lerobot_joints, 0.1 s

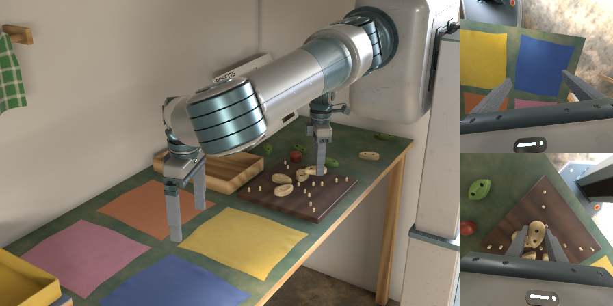R joints 58 44 -108 133 45 -80 60, 330 -185 71, 0 0 -100, -61 79 0, 42. L joints 73 93 -97 134 -107 72 -121, 337 473 222, 0 0 -100, -27 96 0, 128. Torso joints 883. Base. Camera -358 1290 890, 52 -74 -43, -82 -57 -2
{"right_j1.pos": 58.1, "right_j2.pos": 43.6, "right_j3.pos": -107.6, "right_j4.pos": 132.7, "right_j5.pos": 45.4, "right_j6.pos": -79.6, "right_j7.pos": 59.6, "right_grip.pos": 33, "left_j1.pos": 73.3, "left_j2.pos": 92.7, "left_j3.pos": -97.0, "left_j4.pos": 133.8, "left_j5.pos": -106.5, "left_j6.pos": 72.4, "left_j7.pos": -121.0, "left_grip.pos": 100, "t1.pos": 883.5, "forward.pos": 0.0, "left.pos": 0.0, "turn_left.pos": 0.0}

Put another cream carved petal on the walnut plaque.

{"right_j1.pos": 55.4, "right_j2.pos": 40.4, "right_j3.pos": -108.1, "right_j4.pos": 132.4, "right_j5.pos": 42.4, "right_j6.pos": -80.9, "right_j7.pos": 64.6, "right_grip.pos": 25, "left_j1.pos": 73.3, "left_j2.pos": 92.7, "left_j3.pos": -96.9, "left_j4.pos": 133.8, "left_j5.pos": -106.4, "left_j6.pos": 72.5, "left_j7.pos": -121.0, "left_grip.pos": 100, "t1.pos": 883.0, "forward.pos": 0.0, "left.pos": 0.0, "turn_left.pos": 0.0}
